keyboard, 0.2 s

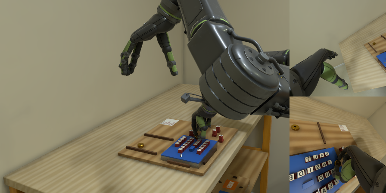R 175 475 1062, -7 99 -11, -19 9 98, 10, tips 17 29 107, 18 64 107, 7 43 65, -9 41 58, -21 40 53. L 8 146 744, 0 100 0, 91 0 -41, 96, tips 15 12 123, 21 -106 124, 4 -106 125, -13 -107 122, -28 -104 102. Base. Camera 515, -1 27 96, 100 5 0

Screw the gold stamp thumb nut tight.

R> w1 i1 q12 j1 z5 thumb 0 -6 2 index 0 4 1
